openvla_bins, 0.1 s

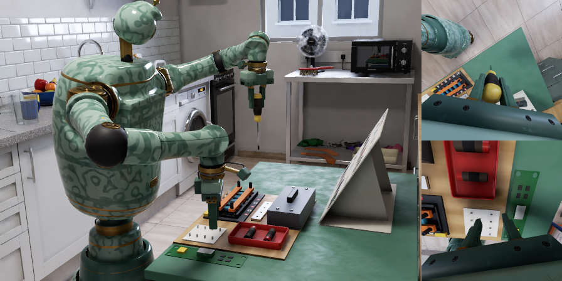R 9 206 1268, 4 97 25, -9 26 -96, 44. L 162 -127 1732, 2 96 29, 92 -13 37, 29. Base. Camera 568, -3 -97 -24

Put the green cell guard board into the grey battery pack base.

125 134 113 128 144 132 102 128 128 128 128 128 128 44 128 128 128
